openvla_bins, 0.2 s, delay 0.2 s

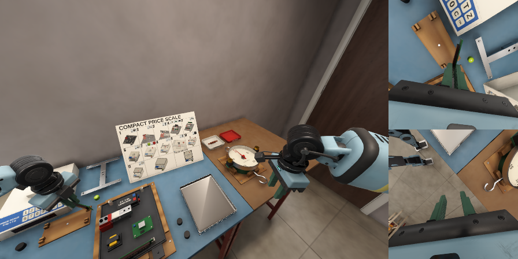R 276 205 448, -1 83 55, 2 -55 83, 33. L -463 281 501, 1 79 61, 22 -59 77, 7. Base. Camera 602, 0 -84 -55

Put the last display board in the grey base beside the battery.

128 128 128 128 128 128 76 140 124 131 128 166 154 0 128 128 128
